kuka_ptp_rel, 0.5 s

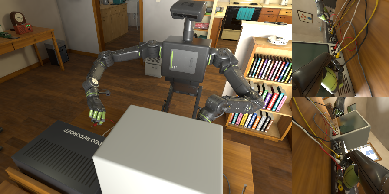R joints 74 59 -79 80 123 -28 -81, 641 -293 867, 62 6 -78, 34 88 34, 2, tips 18 34 106, 19 57 108, 6 45 62, -10 43 56, -22 42 51. L joints 61 36 -51 91 59 -59 -45, 627 141 870, 59 16 -79, -26 97 0, 2, tips 17 -34 106, 19 -57 108, 7 -45 62, -10 -43 56, -22 -42 51. Torso joints 305. Base. Camera 1121 150 1453, -77 -30 -57, -36 93 0

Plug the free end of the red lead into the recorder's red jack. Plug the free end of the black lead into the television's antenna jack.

R: PTP_REL {A1 -7.39, A2 -12.41, A3 15.01, A4 -24.83, A5 16.23, A6 -25.37, A7 -30.02}
R: GRIP(0.0)
R: SET_thumb({thumb_x 0.4, thumb_y 5.8, thumb_z -2.9})
R: SET_index({index_x 0.2, index_y -4.6, index_z -2.5})
L: PTP_REL {A1 2.22, A2 -5.69, A3 0.05, A4 -13.90, A5 15.04, A6 0.93, A7 -23.66}
L: GRIP(0.0)
L: SET_thumb({thumb_x 0.0, thumb_y -1.0, thumb_z 0.1})
L: SET_index({index_x 0.2, index_y 1.5, index_z -1.3})
